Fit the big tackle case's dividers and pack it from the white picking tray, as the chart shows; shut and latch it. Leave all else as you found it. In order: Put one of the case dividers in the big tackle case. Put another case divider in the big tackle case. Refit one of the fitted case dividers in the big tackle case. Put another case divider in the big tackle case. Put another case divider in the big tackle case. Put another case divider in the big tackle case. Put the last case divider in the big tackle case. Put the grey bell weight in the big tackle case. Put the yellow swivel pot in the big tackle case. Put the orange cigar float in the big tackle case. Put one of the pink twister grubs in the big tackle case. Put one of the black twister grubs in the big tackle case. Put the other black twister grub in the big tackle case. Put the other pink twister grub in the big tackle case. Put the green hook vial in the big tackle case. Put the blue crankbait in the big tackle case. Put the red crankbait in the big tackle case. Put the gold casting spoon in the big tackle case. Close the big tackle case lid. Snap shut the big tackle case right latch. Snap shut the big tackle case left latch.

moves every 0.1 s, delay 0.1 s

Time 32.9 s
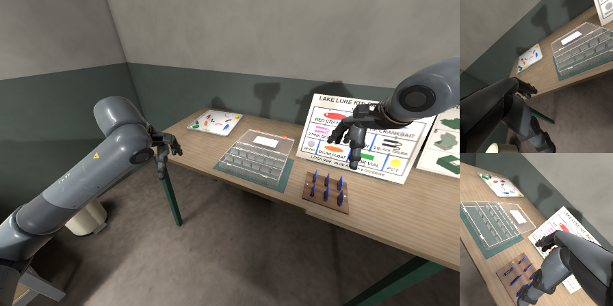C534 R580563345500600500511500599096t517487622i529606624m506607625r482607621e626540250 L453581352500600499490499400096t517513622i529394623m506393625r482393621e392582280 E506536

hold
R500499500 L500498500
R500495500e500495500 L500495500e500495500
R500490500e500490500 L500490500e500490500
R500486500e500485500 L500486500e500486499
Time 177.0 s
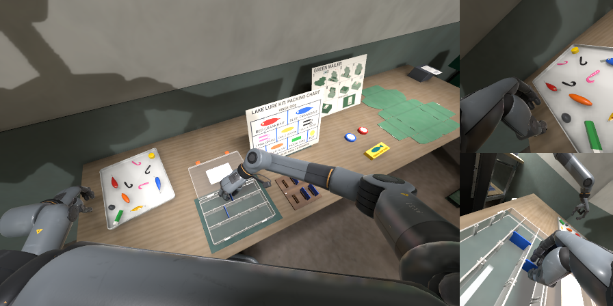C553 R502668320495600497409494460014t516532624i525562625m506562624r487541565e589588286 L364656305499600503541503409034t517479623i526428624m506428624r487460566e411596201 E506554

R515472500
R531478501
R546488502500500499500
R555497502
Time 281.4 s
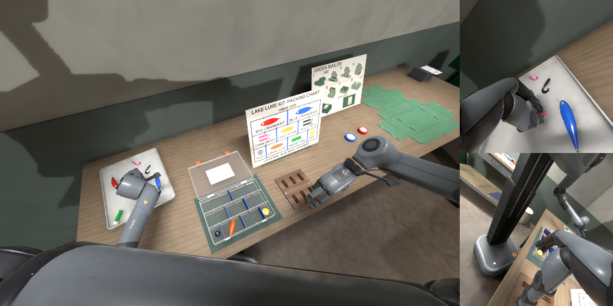C553 R584640307495600495409493460096t517487622i529605624m506607625r487540566e628555250 L400675335497600507567507426000t517463623i524446625m506456570r487460563e427615226 E506554

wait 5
Lr500499499
hold
hold
L500496500
L500491500
L500482500
L501475499501502500500
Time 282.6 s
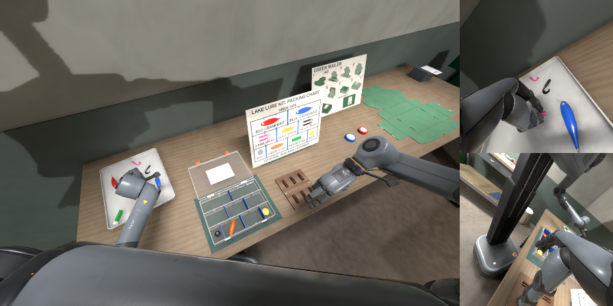C553 R584640307495600495409493460096t517487622i529605624m506607625r487540566e628555250 L401673335497600507567507426000t517463623i524446625m506456570r487459562e427615225 E506554

L508467495504508503500
L517465490507515506500
L530474483510520507500
L541485478511522506500e501480456
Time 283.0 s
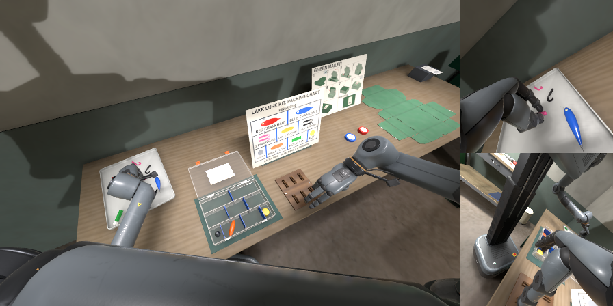C553 R584640307495600495409493460096t517487622i529605624m506607625r487540566e628555250 L404661333494599513558514420000t517463623i524446625m506456570r487459562e425612218 E506554

L547494476511523504500e504478457
L548498476510523503500e506478462
L548500476508523502500
L547501477506524501500
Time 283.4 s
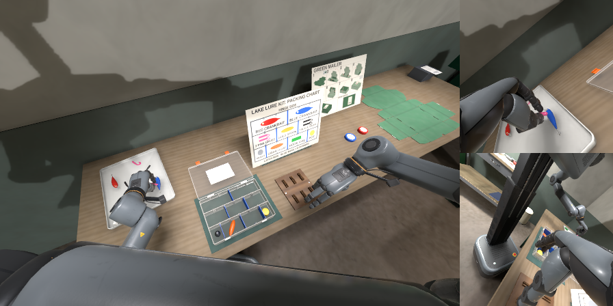C553 R584640307495600495409493460096t517487622i529605624m506607625r487540566e628555250 L423656324494595530528530409000t517463623i524446625m506456570r487459562e427604200 E506554

L547501477503524500500
L547500477501524499500
L548500478498524499500
L548500478496524500500
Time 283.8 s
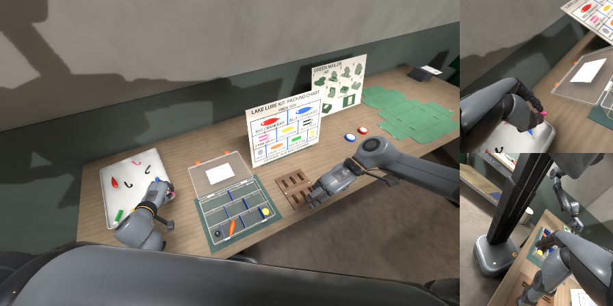C553 R584640307495600495409493459096t517487622i529605624m506607625r487540566e628555250 L443656315504593535495536407000t517463623i524446625m506456570r487459562e422595192 E506554

L548499479494524501500
L549499479492524502500e443488541
L548500479490524504500e446492555
L547500479489524505500
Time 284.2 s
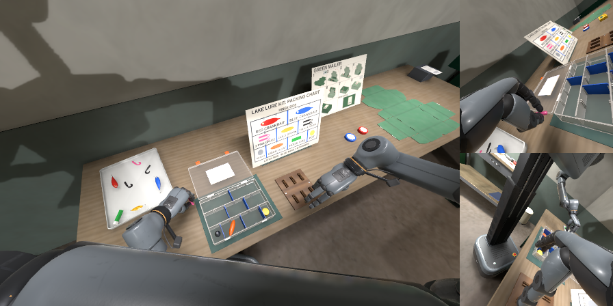C553 R584640307495600495409493459096t517487622i529605624m506607625r487540566e628555250 L464655305513596525463528411000t517463623i524446625m506456570r487459562e403590202 E506554

L542501481489521506500
L536502483490518506500
L529506486493513505500
L521509490496508503500
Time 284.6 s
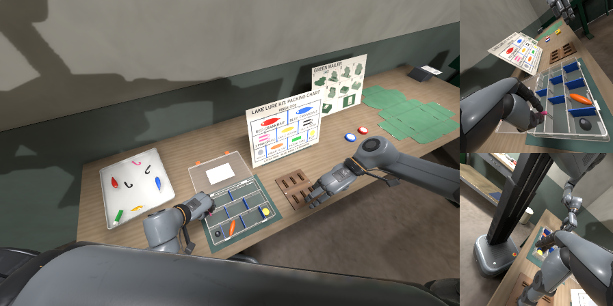C553 R585640307495600495409494460096t517487622i529605624m506607625r487540566e628554250 L482656296509599507436511424000t517463623i524446624m506456570r487459562e391591225 E506554

L511511494
L503510498
L500509500
L500506501
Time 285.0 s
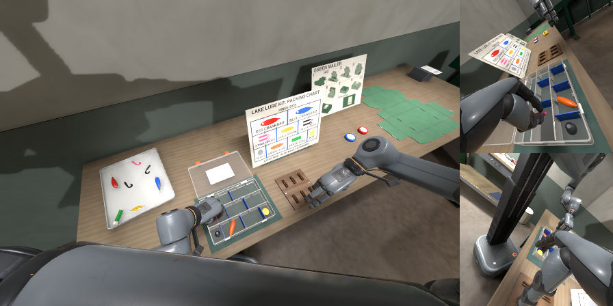C553 R584640307495600495409493459096t517487622i529605624m506607625r487540566e628555250 L487660294507600503431507428000t517463623i524446624m506456570r487459562e393595230 E506554

L500503501
L500501500
hold
hold
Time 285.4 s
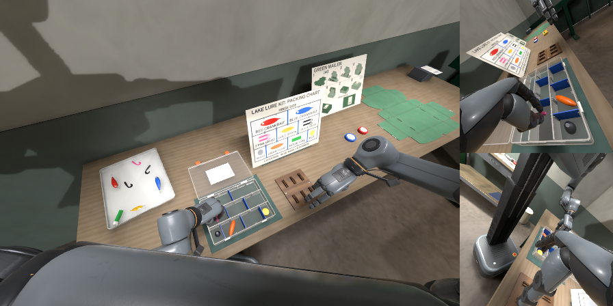C553 R584640307495600495409493460096t517487622i529605624m506607625r487540566e628555250 L488662294507600503431507428000t517463623i524446624m506456570r487459562e393596229 E506554

hold
hold
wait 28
L500508500
L500516501
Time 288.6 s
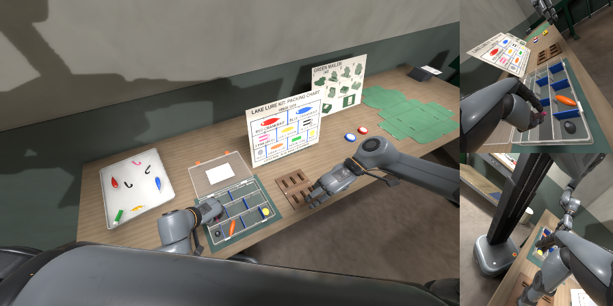C553 R584640307495600495409493460096t517487622i529605624m506607625r487540566e628555250 L488662294507600503431507428000t517463623i524446624m506456570r487459562e393596229 E506554

L500521501
L500521501
L501518500
L500514500t500498500
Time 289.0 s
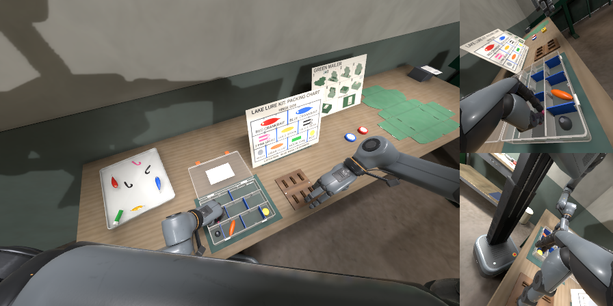C553 R584640307495600495409493460096t517487622i529605624m506607625r487540566e628555250 L488671294507600503431507428000t517463623i524446624m506456570r487459562e396598229 E506554

L500509500t500499500i500499500m500500501r500501501
L500505500t500503500i501496500m500500503r500501503
Lt500505500i501494500m500500505r500501504
Lt500506501i501494501r500500504
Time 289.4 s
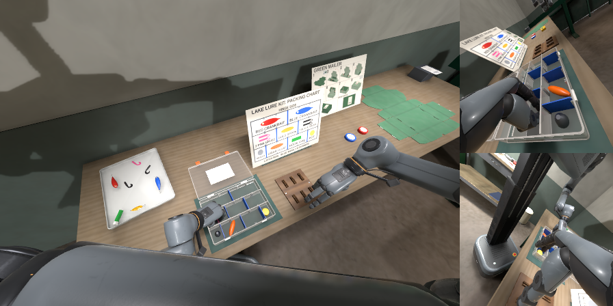C553 R584640307495600495409493460096t517487622i529605624m506607625r487540566e628555250 L488674294507600503431507428000t517463623i524444624m506456572r487460564e397600228 E506554

Lt500505501m500500502
Lr500500501
Lt500503500
Lt500503500
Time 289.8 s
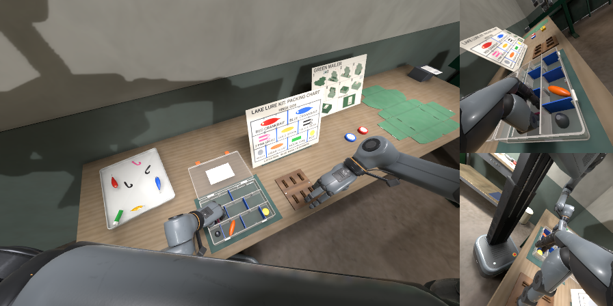C553 R584640307495600495409493460096t517487622i529605624m506607625r487540566e628555250 L488674294507600503431507428003t517467624i525439625m506456575r487460567e397600228 E506554

hold
hold
hold
hold
hold
hold
Lt501501501
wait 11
Lt501501500
L500500500
L500495500
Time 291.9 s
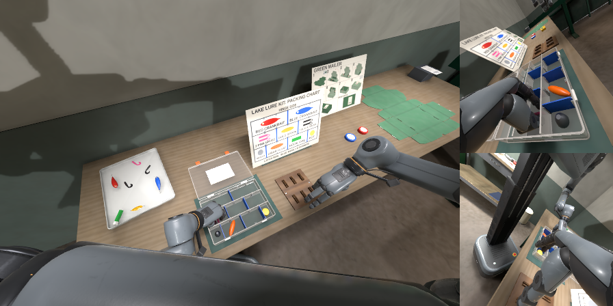C553 R584640307495600495409493460096t517487622i529605624m506607625r487540566e628555250 L488674294507600503431507428004t517468624i525439625m506456575r487460567e397600228 E506554

L500487500
L499477500t501501500
L497469501500499500500t500503500i500498500
L490466506500493500500t499502500
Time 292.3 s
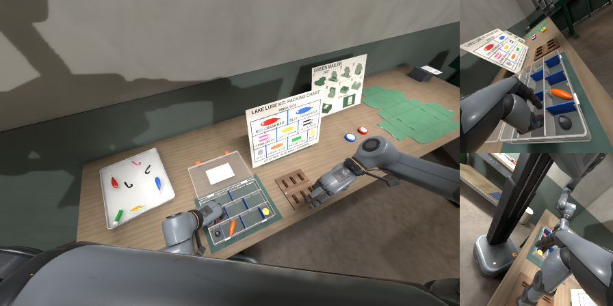C553 R584640307495600495409493460096t517487622i529605624m506607625r487540566e628555250 L488669294507600503431507428005t517469624i525439625m506456575r487460567e395598229 E506554

L481468511500486500500i500498500e494490488
L472477517500478500500e501493478
L467487520500473500500
L464495522500470500500
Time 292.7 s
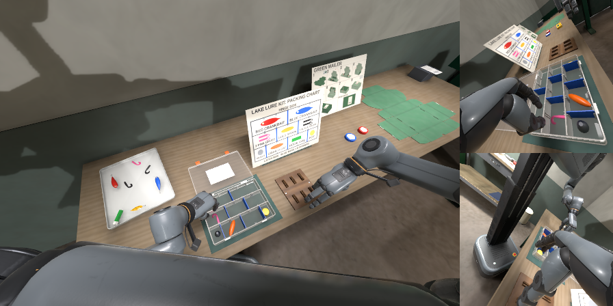C553 R584640307495600495409493460096t517487622i529605624m506607625r487540566e628554250 L480656299507600504446507416008t517471624i525437625m506456575r487460567e393594224 E506554

L463498523500470501500
L462499523500470501500
L462500523500470501500
L463500523501470501500e525516493
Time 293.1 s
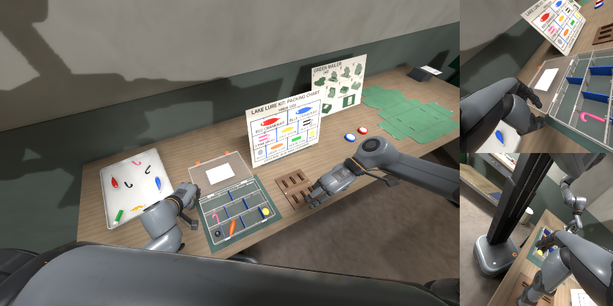C553 R584641307495600495409493460096t517487622i529605624m506607625r487540566e628555250 L464654308505600506486507401008t517471624i525437625m506456575r487460567e401597213 E506554

L463499523501469500500e525518499
L462499523500469500500
L463499523500470501500
L463499524500470501500
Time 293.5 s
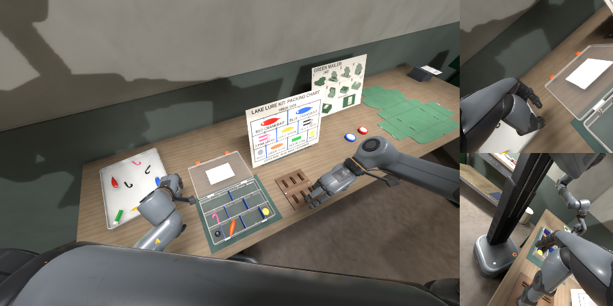C553 R584640307495600495409493460096t517487622i529605624m506607625r487540566e628555250 L448654318502600508530507405008t517471624i525437625m506456575r487460567e412604212 E506554

L463499523500470500500
L463499523500470500500e523519528
L463499524500469501500e521518534
L464499524500470501500e520516538
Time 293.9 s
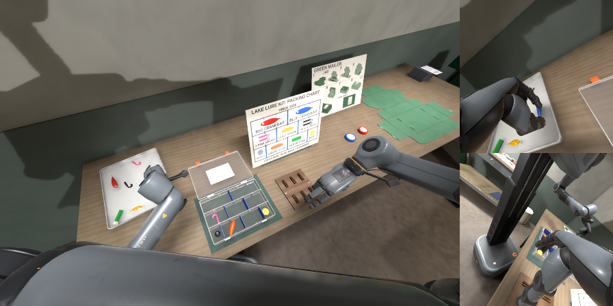C553 R584640307495600495409494459096t517487622i529605624m506607625r487540566e628554250 L432653328498600507568506427008t517471624i525437625m506456575r487460567e422612220 E506554

L464499524499470500500e519514542
L464499523499470500500e516510545
L463499524500470501500e513506548
L465500523500472501500e510503547
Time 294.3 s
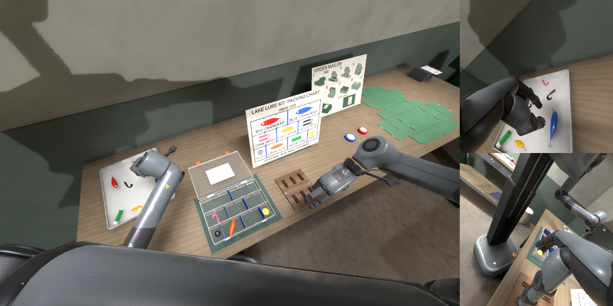C553 R584640307495600495409494459096t517487622i529605624m506607625r487540566e628555250 L416652338495600505593506464008t517471624i525437625m506456575r487460567e430618237 E506554

L469502521500474500500e507499545
L475505517500482500500
L481509512500490500500
L489511506500496501500
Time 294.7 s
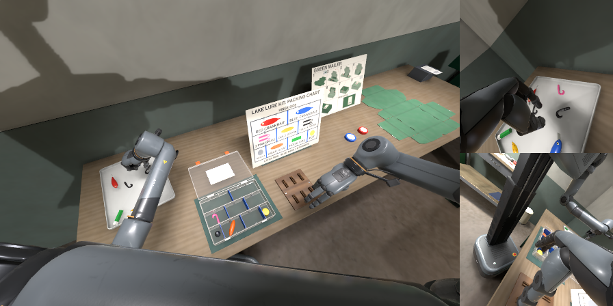C553 R584641307495600495409494460096t517487622i529605624m506607625r487540566e628555250 L403653346494600503600506499008t517471624i525437625m506456575r487460567e433618255 E506554

L497512502
L500510500
L501507500
L500504500
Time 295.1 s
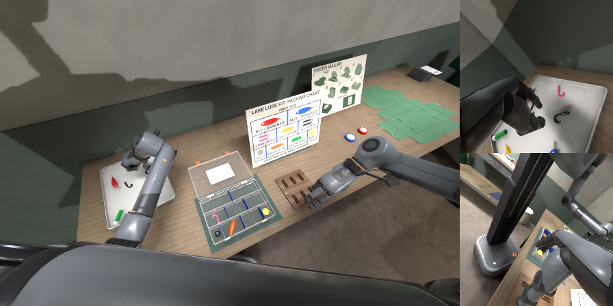C553 R584641307495600495409494460096t517487622i529605624m506607625r487540566e628555250 L400658348493600503600507502008t517471624i525437625m506456575r487460567e433618257 E506554

hold
L500500500
hold
hold
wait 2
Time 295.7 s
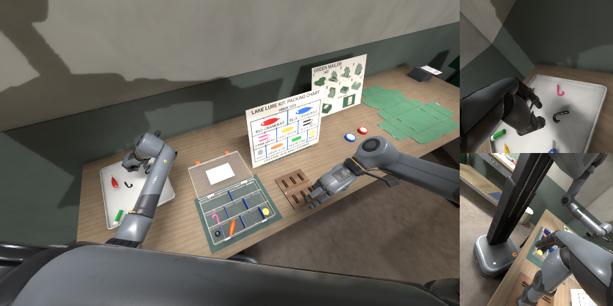C553 R584641307495600495409493460096t517487622i529605624m506607625r487540566e628555250 L400659348493600503600507502008t517471624i525437625m506456575r487460567e433618257 E506554

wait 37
L499502501500507500500t500498500i500501500
L499503501500515500500
L498504500500518500500
L498503501500518500500
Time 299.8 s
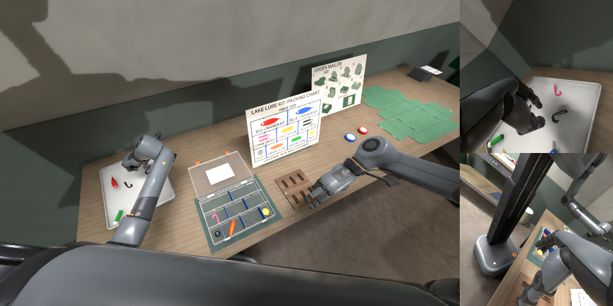C553 R584641307495600495409493460096t517487622i529605624m506607625r487540566e627555250 L400660348493600503599507491006t517469624i525438625m506456575r487460567e431618254 E506554

L498504501500519500500
L499504501500519500500
L498503501501519500500
L498503501501518500500e483495485
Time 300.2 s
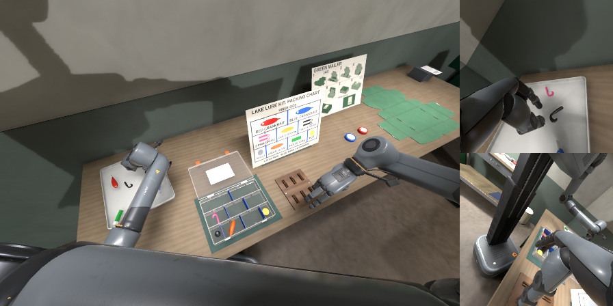C553 R584641307495600495409493460096t517487622i529605624m506607625r487540566e628555250 L399662349494600504593507465005t517469624i525438625m506456575r487460567e425617247 E506554

L498504501500518500500
L499504501500518499500
L499503502500518499500
L498503502501518500500
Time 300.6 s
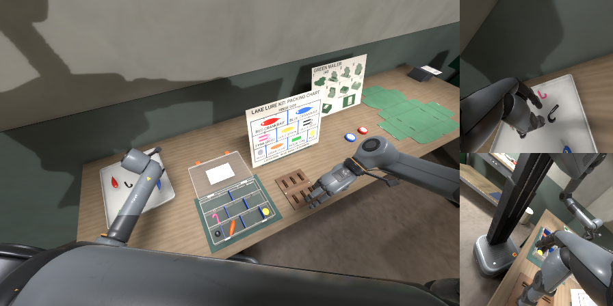C553 R584640307495600495409493460096t517487622i529605624m506607625r487540566e628555250 L399663349496600506580507441005t517469624i525438625m506456575r487460567e419615241 E506554

L498504501501518500500
L498504501500518500500
L498504501500518500500
L498503501500519500500e477486494
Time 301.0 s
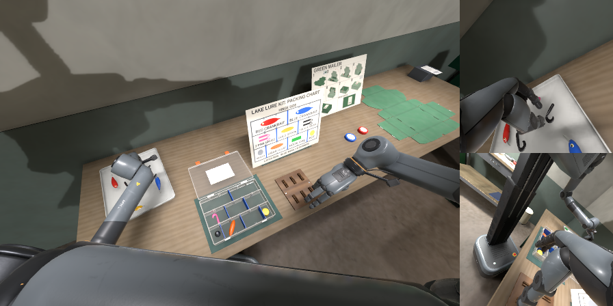C553 R584640307495600495409493460096t517487622i529605624m506607625r487540566e628555250 L398665350498600507561507421005t517469624i525438625m506456575r487460567e412611237 E506554

L498504501500519500500
L499504501500518499500
L499504501500518499500
L499504501500518500500
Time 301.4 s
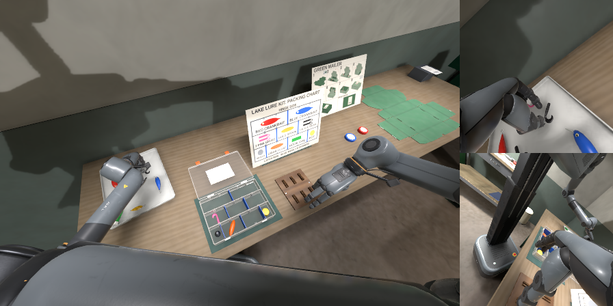C553 R584640307495600495409493460096t517487622i529605624m506607625r487540566e628554250 L397666351500600507538507408005t517469624i525438625m506456575r487460567e402605236 E506554

L499504501500518500500
L499505501500517499500
L498510501501513499500
L497516502501508500500
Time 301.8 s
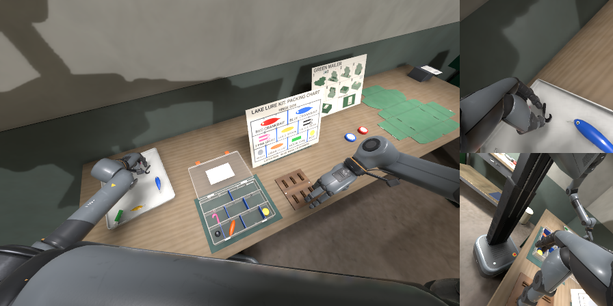C553 R584640307495600495409493460096t517487622i529605624m506607625r487540566e628554250 L397668351502600507512507401005t517469624i525438625m506456575r487460567e393597238 E506554

L499517501
L500514501
L501508500
L500504499499500500500
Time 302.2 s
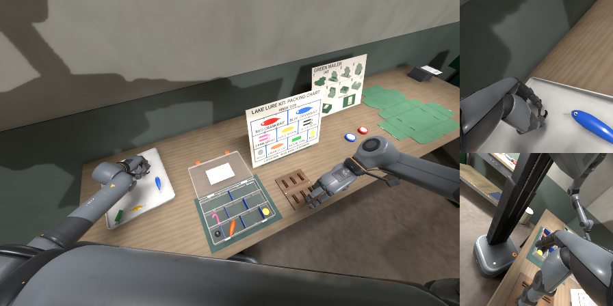C553 R584640307495600495409493460096t517487622i529605624m506607625r487540566e628554250 L396675352503600508505508400005t517469624i525439625m506456575r487460567e393597240 E506554

Li500499500
hold
Lt500501500
Li500498500
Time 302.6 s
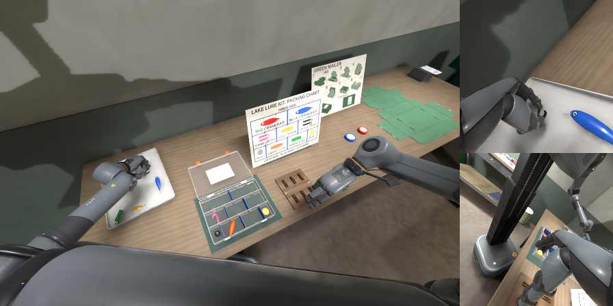C553 R584640307495600495409493460096t517487622i529605624m506607625r487540566e628555250 L396675352503600508504507400004t517468624i525439625m506456575r487460567e392597241 E506554

hold
hold
Lt501502500
Li500499501
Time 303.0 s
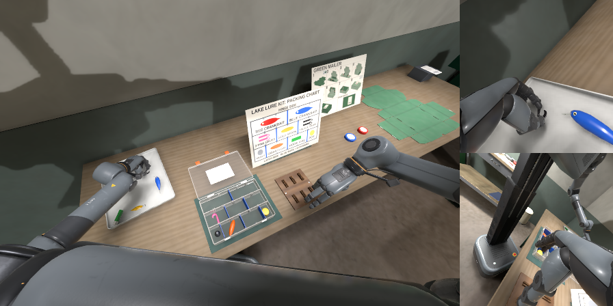C553 R584640307495600495409493459096t517487622i529605624m506607625r487540566e627555250 L396675352503600507504507400004t517468623i525439624m506456575r487460567e392597241 E506554

hold
hold
Li500498501
hold
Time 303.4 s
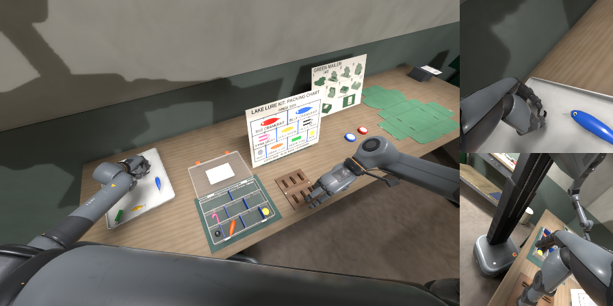C553 R584640307495600495409493459096t517487622i529605624m506607625r487540566e627555250 L396675352503600508504507400005t517469623i525439625m506456575r487460567e392597241 E506554

hold
hold
L499502499t499501501
L499501499t500499500i500502500
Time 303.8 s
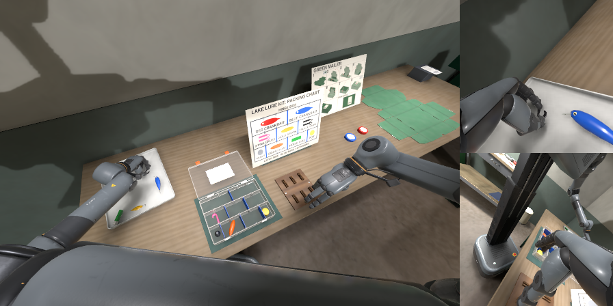C553 R584640307495600495409493459096t517487622i529605624m506607625r487540566e627555250 L396675352503600508504508400005t517469623i525439625m506456575r487460567e392597241 E506554

Lt500495500i500505500
Lt500494500
Li500504500
Lt500498499i500504498m500500499
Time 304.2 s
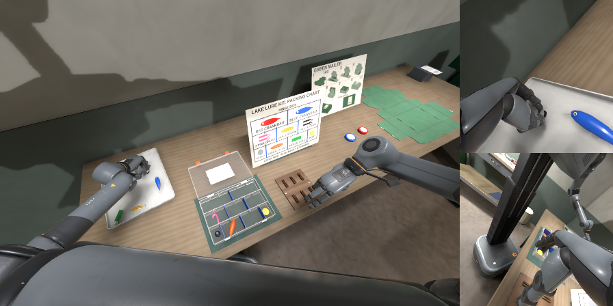C553 R584640307495600495409493460096t517487622i529605624m506607625r487540566e628554250 L396674352503600508504507400000t517465624i524442625m506456575r487460567e392597241 E506554

Lt500497499i500506498m500500498r500500498
Lm500500497r500500497
Lm500500497r500500497
Li500501500r500499498
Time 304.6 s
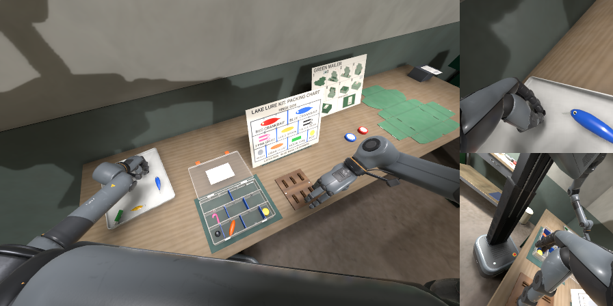C553 R584640307495600495409493460096t517487622i529605624m506607625r487540566e628554250 L396675351503600507504507400000t517462623i524448624m506456573r487460565e393597241 E506554

Lm500500498r500499498
Lt499501501i500496501m500500504r500500503
Lm500500504
hold
